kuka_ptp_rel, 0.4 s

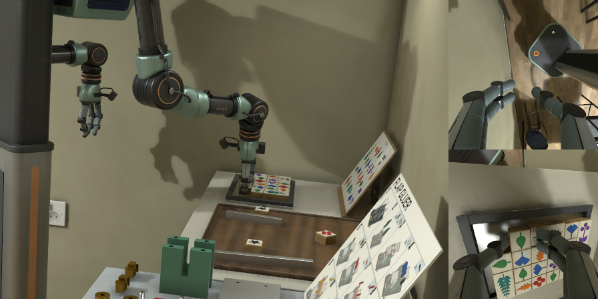R joints 5 2 80 14 -72 -46, 487 -206 40, 21 20 -96, 70 65 29, 42, tips 0 -30 145, 12 29 146, -12 29 147. L joints -36 -3 129 -3 -93 33, 221 230 118, 0 0 -100, -82 -58 0, 25, tips 0 22 145, 12 -21 146, -12 -21 146. Torso joints 894. Base. Camera -864 -1630 560, 65 73 -21, 76 -64 9

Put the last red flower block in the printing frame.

R: PTP_REL {A1 2.77, A2 -2.46, A3 3.31, A4 -8.10, A5 -11.41, A6 2.48}
L: PTP_REL {A1 0.10, A2 0.05, A3 -0.06, A4 0.04, A5 -0.06, A6 0.03}
L: GRIP(26.0)
